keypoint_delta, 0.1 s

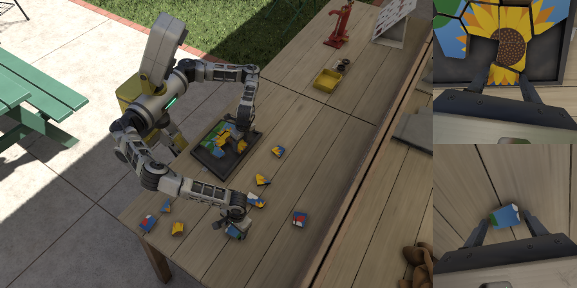R 67 1143 511, 0 100 0, -73 0 69, 76. L 111 1133 919, 0 100 0, 77 0 64, 64. Base. Camera 1173, 0 78 63, 100 0 0

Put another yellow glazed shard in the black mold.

R500506500500500500500500500 L505504504493501494506501505 B500500500
